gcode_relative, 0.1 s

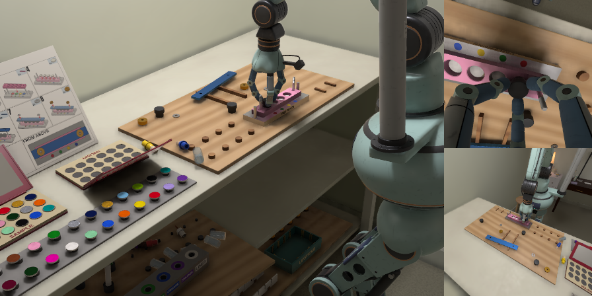R 358 30 67, 0 0 -100, 26 97 0, 26, tips 0 -21 147, 19 11 147, -18 10 147. Base. Camera -527 1275 779, 56 -66 -50, -77 -64 -1

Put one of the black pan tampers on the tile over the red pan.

G91 G1 X0.0 Y0.0 Z0.0 A0.0 B0.0 C0.0 S31.4
